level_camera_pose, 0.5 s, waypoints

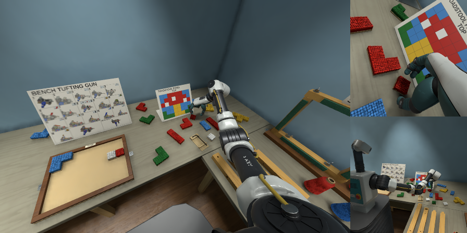R 172 527 595, 0 100 0, -95 0 32, 49, tips 15 15 124, 24 78 125, 6 79 125, -10 40 66, -22 39 60. Base. Head -26 38. Camera 600, 3 69 72, 100 -5 0
R543632399500600500405500532049t500500500i500500500m500500500r500500500l500500500 B500500500 E500500

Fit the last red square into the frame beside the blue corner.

R543632399501600499405501532049t500499500l500501500 B525503501
